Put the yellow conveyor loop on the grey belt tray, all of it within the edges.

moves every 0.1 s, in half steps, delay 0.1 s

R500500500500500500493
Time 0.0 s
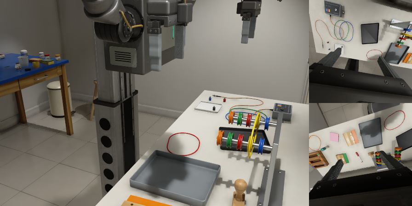C521 R509531404500600500545500589110e451453431 L582536506500600500455500411110e562444570

R507502504500494500500
R519506507498486499489
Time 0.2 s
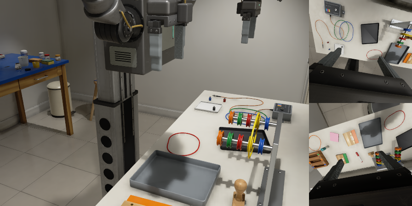C521 R509531404500600500544500590103e451453431 L582536506500600500455500411110e562444569

R532510512496476498500
R544512515496468498493
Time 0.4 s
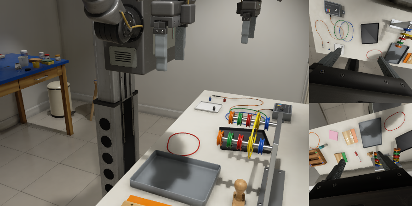C521 R511532405500600499539501592095e452453431 L582536506500600500455500411110e562444569

R550514516496462498500
R550514516496460500493e534508486
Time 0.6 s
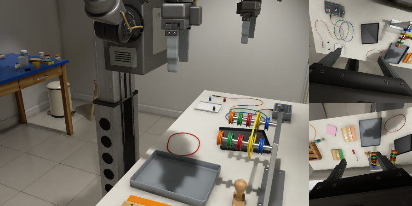C521 R517534407501600498524502597088e457452431 L582536506500600500455500411110e562444569

R549514518495460497500e531512482
R550516516495462497493e531512484
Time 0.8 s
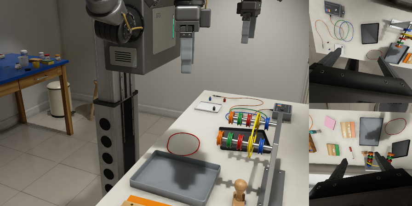C521 R521535408501600497514503599081e459453430 L582536506500600500455500411110e562444569

R550516516496462498500e535514484
R549516518496462498492e537518481
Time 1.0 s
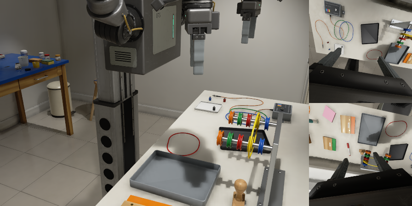C521 R527537410503600495497505600074e464455427 L582536506500600500455500411110e562444569

R549516518496462498500e534514486
R552516517495462497493e535512489
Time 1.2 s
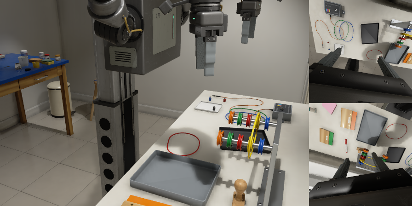C521 R532539412504600494484506598066e468456426 L582536506500600500455500411110e562444569

R552516517495462497500e538510492
R549516518496462498493e538510492
